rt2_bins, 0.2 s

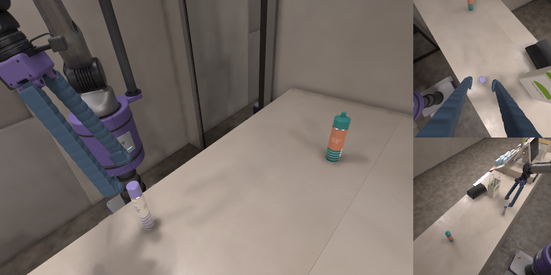R 669 -204 1171, 18 19 -96, 77 -64 1, 83. Camera 1163 -319 1552, -62 54 -57, 70 70 -11

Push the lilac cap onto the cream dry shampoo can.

0 114 112 155 128 128 128 144
